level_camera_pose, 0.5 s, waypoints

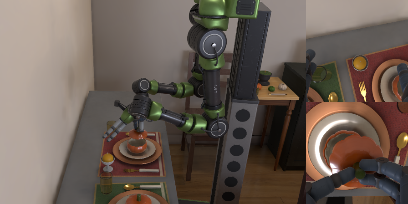R -41 887 1479, -11 99 9, -23 -12 97, 3, tips 0 -10 129, 12 12 130, -12 9 130. L -142 757 1270, -61 77 18, 28 0 96, 126, tips 0 76 145, 12 -74 147, -12 -74 146. Base. Camera 1768, 2 44 90, 100 -4 0
R490722620489599509477488597003t500500500i500500500m500500500 L465689568439577518528500596126t500500500i500500500m500500500 B500500500

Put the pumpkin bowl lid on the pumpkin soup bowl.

R489726614489599508471489595000t500506497i500494497m500497498
